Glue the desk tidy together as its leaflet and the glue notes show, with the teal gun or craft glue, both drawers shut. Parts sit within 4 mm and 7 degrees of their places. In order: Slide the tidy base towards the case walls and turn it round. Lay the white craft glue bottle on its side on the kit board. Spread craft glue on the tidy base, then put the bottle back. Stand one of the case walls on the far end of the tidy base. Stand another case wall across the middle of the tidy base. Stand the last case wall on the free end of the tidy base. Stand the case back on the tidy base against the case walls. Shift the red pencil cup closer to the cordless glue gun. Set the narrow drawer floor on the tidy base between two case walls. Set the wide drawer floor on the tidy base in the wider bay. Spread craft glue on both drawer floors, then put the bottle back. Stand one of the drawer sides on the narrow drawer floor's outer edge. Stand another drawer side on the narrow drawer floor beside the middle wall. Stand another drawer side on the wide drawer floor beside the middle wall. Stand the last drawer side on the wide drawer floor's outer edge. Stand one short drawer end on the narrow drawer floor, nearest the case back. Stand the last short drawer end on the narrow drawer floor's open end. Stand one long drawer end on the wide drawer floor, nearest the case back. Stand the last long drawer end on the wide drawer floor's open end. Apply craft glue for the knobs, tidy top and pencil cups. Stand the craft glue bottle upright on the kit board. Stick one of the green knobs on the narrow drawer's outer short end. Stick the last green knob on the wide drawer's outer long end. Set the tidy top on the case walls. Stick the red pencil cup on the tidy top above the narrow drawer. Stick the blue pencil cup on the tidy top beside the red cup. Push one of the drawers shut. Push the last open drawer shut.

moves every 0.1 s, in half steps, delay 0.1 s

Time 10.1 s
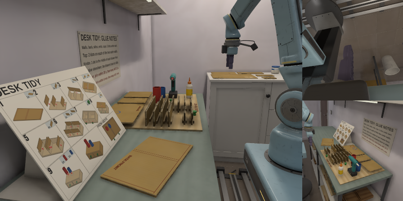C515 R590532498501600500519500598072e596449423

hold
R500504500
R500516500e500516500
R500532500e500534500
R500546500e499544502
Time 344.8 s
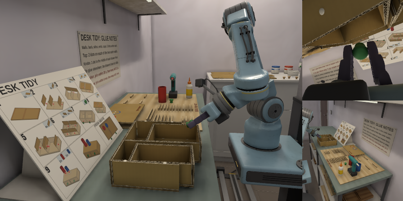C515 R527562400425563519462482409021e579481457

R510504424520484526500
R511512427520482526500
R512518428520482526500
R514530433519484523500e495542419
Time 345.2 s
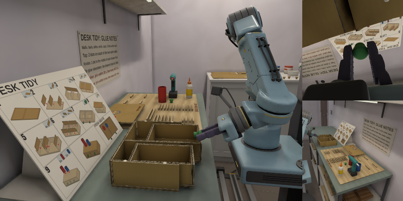C515 R529564384412543517477491403021e577487440

R515542445517486520500e494546425
R510546463511490514500
R506542480505494507500
R501526494
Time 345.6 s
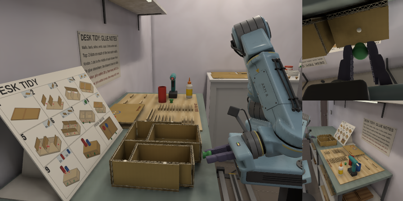C515 R532573373405530513486499401021e576497424

R501510498
R503500499500500500500
hold
R499500502
R490504502
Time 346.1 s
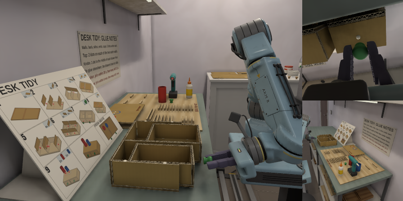C515 R532575373405529513487500401021e576499421

R480512503
R475514505500498500500
R478508504
R483504502
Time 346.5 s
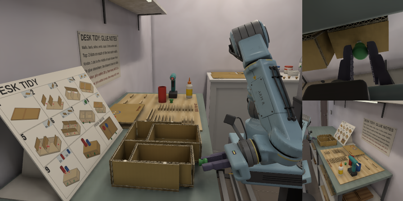C515 R529577373405529512487500401021e574500421

R486502502
hold
hold
hold
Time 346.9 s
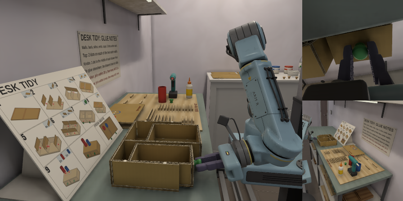C515 R526578374405529512487500401021e572500422

hold
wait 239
R500500500501500498510
hold
R500500500500500500500
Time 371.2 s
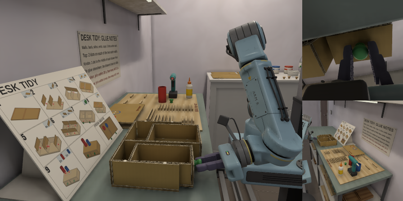C515 R526578374405530512488500401026e572500422

hold
R499500502
R500500504
R501500507
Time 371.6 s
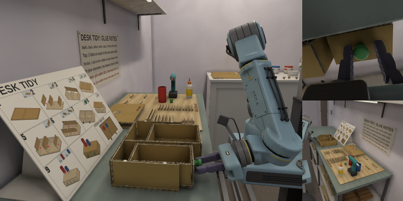C515 R526578374405530512488500401032e572500422

hold
hold
hold
R517494498
R533486497
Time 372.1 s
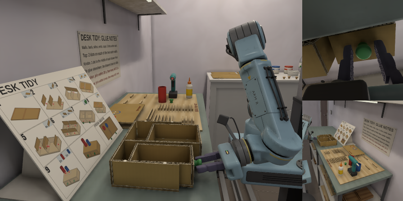C515 R526578375405530512488500401032e572500422

R537472499498500499500
R526462507495502497500e514474525
R513452523486506493500
R501446537480508487500
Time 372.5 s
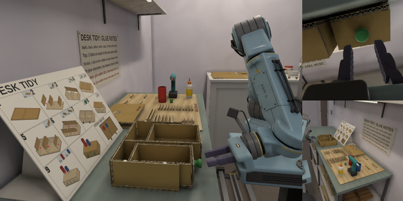C515 R533571376406532512487497401032e577494428

R498450548474510485500
R498460553471512483500
R498468557470514484500
R498474557470514484500
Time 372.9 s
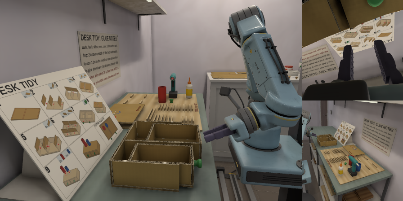C515 R533562385410543512479481404032e579486441

R498478555470516484500e519470573
R498478560470518484500
R497482559472518485500
R498484557473520486500
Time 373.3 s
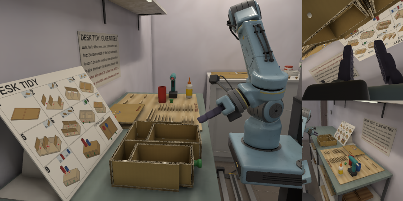C515 R533556397417555510464463414032e584479457

R498486560472520488500
R498486560472520488500
R499486563472522488500
R498488560474524489500
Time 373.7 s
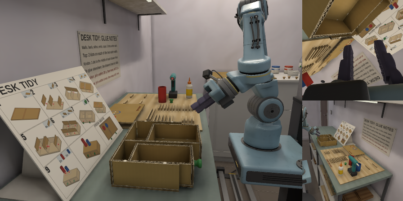C515 R532552412425566509447449433032e602472469

R499488563474524489500
R498492562476524490500
R498490564475526492500e588500473
R498490562475526492500e574504475
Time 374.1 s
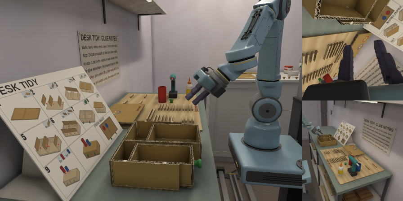C515 R532550424431572509434443452032e617470468

R498490560475526492500
R497492563475526492500
R498494564476528494500
R498494564478528495500
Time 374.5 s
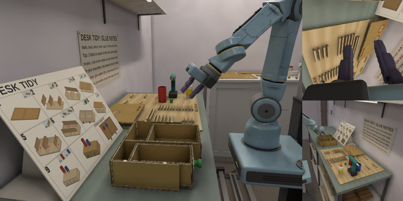C515 R531548440438578508422440481032e631471465

R498494564479528493500
R498494564479530493500
R497496566479530496500
R496496565479530496500
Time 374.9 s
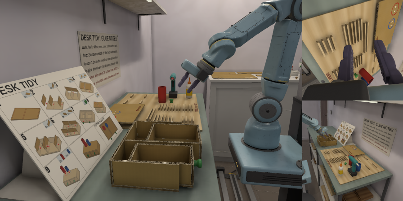C515 R531546452442581508419442505032e633471467

R498496564479530496500
R497496566479530496500
R497496566481530497500
R496496565481532497500
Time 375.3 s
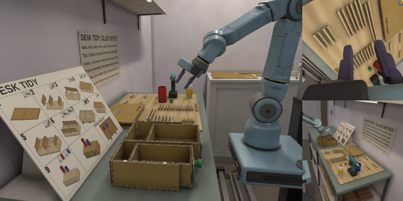C515 R530546467446584507422447532032e634471469

R497498566480532499500
R497498566482530500500
R497498563483530498500
R496498565483532498500
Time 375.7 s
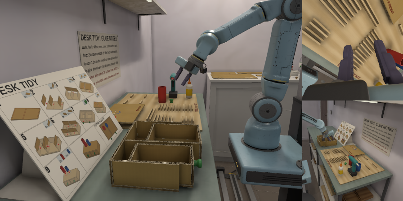C515 R530545482449586507432454557032e632470470

R497500568482534500500
R497500566482532500500
R497500568482532500500
R496500565482532500500
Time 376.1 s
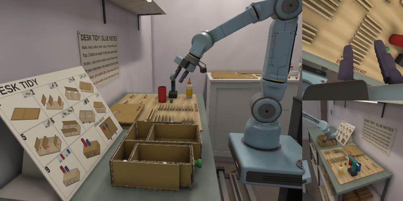C515 R529545496452587508448464578032e628470472

R497502566482532500500
R497504568482532500500
R497502568484532501500
R496502565485532499500
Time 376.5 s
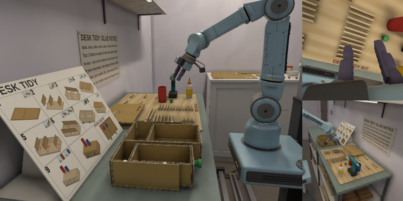C515 R529545511453588507469476592032e622470475

R497504566485534499500
R496506565484534501500
R497508566484532501500
R496510565484532501500
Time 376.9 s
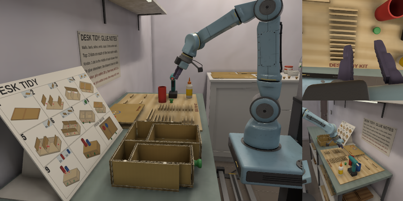C515 R528546526455589508494488599032e615470480

R498510557487528500500
R499514546489524499500
R498526530494516499500
R498538517497508501500
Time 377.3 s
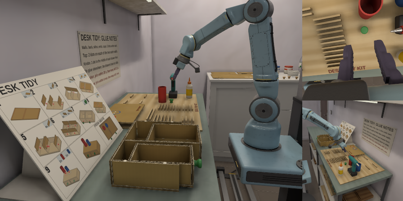C515 R528549538457590508515499599032e608471485

R500552509
R501564503500502500500
R500570500
R501568498
